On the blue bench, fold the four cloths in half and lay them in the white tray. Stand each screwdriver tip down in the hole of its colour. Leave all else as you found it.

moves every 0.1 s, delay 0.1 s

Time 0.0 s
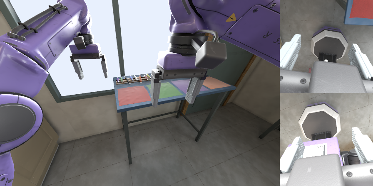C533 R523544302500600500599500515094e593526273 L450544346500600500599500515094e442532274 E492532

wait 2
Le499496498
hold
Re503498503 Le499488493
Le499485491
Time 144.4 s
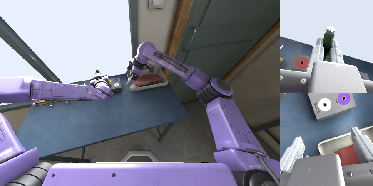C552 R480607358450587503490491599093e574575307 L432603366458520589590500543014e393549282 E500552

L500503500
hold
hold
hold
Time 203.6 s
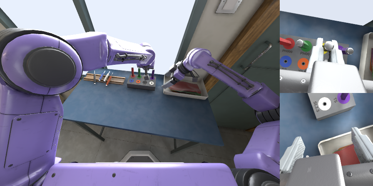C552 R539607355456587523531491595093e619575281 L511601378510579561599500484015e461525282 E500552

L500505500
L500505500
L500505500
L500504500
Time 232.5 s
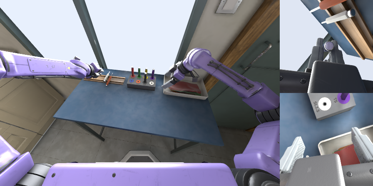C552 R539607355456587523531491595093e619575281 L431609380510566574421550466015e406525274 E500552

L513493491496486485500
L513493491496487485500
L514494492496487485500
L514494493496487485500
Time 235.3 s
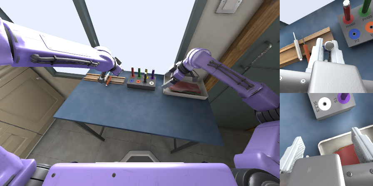C552 R539607355456587523531491595093e619575281 L469596366509576565575537445015e430511266 E500552

L519501498496485487500
L522501501496485487500
L524501505496484487500
L525502508497484487500
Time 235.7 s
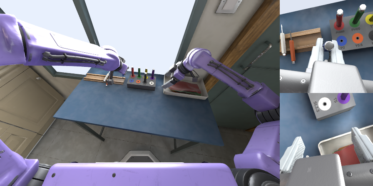C552 R539607355456587523531491595093e619575281 L476596366510577563589521460015e435511267 E500552

L524502509497484488500
L519503508497484488500
L514503506497485488500
L507506504498490492500
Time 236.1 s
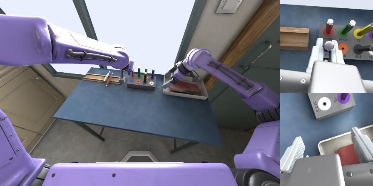C552 R539607355456587523531491595093e619575281 L484597369509578561597506478015e443513270 E500552

L503508502
L500508501500499499500
L500507500
hold
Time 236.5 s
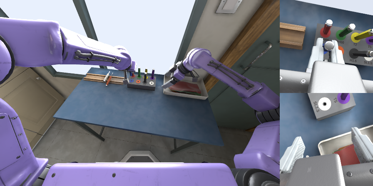C552 R539607355456587523531491595093e619575281 L485600370509579561599500485015e447514272 E500552

hold
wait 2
L499501500
L500502500
L500503500
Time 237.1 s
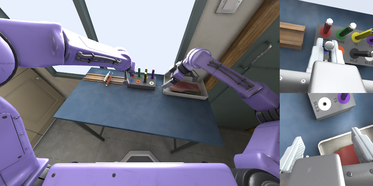C552 R539607355456587523531491595093e619575281 L485601370509579561599500484015e447514272 E500552

L500504500
L500504500
L500505500
L500505500
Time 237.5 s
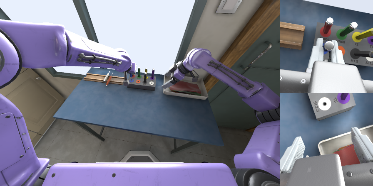C552 R539607355456587523531491595093e619575281 L485602370509579561599500484015e448514272 E500552

L499505500
L499505499
L500506499
L500507499
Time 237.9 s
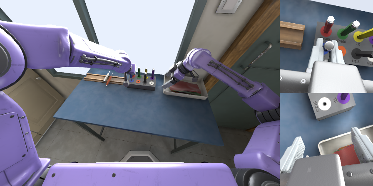C552 R539607355456587523531491595093e619575281 L485604370509579561599500484015e449515273 E500552

L500508500
L500509500
L500510500
L500511500
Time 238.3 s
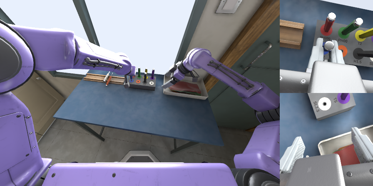C552 R539607355456587523531491595093e619575281 L485607370509579561599500485015e451515273 E500552

L500510500
L500509500
L500507500
hold
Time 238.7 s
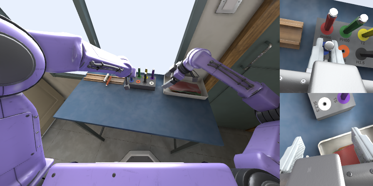C552 R539607355456587523531491595093e619575281 L485610370509579561599500484015e453517274 E500552

hold
hold
L500500500500500500511
hold
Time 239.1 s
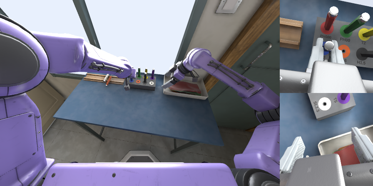C552 R539607355456587523531491595093e619575281 L485611370509579561599500484016e454517275 E500552

hold
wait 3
Le492500503
Le483501507
Le473503511
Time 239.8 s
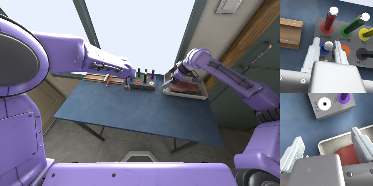C552 R539607355456587523531491595093e619575281 L485611370509579561599500484026e453517275 E500552

L499500500e467506514
Le462509516
L500500500e458514518
Le454519520
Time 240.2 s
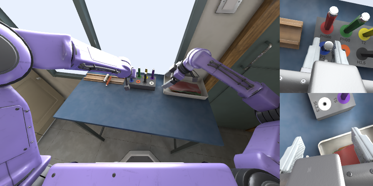C552 R539607355456587523531491595093e619575281 L485611370509579561599500484026e443519279 E500552

Le452526522
Le453531522
Le456536520
L499498499e468528513
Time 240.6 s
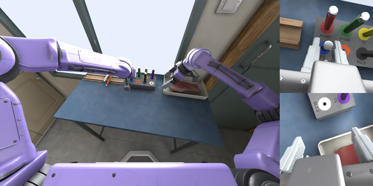C552 R539607355456587523531491595093e619575281 L485611370509579561599500484026e426527286 E500552

L499497497
L499494492
L498490486
L497484479
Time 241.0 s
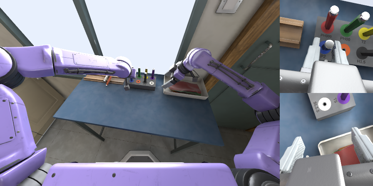C552 R539607355456587523531491595093e619575281 L485610369509579561599500485026e418533289 E500552

L495479473
L495480473500502502500e486487482
L495484476501505504500
L494492482502510507500
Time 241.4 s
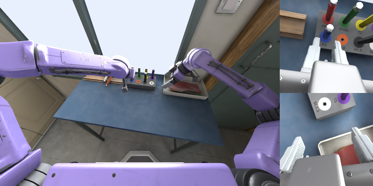C552 R539607355456587523531491595093e619575281 L484604360509578561599501484026e414528283 E500552

L492497488503513510500
L490500492503515512500
L489501495504516512500
L487501496504516512500
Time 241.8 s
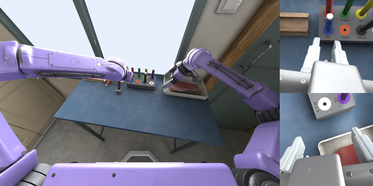C552 R539607355456587523531491595093e619575281 L481602355510577563595512470026e410527279 E500552

L486502498504516512500e483507495
L485502499504516512500
L485502500504516512500
L485502501504516512500
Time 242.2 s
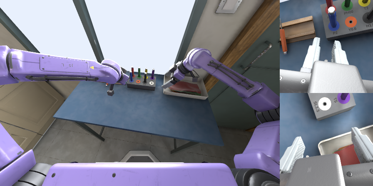C552 R539607355456587523531491595093e619575281 L476602354511576564584527453026e404529277 E500552

L486502501504516512500
L487503501504516512500
L488502502505516512500
L489502502505515513500
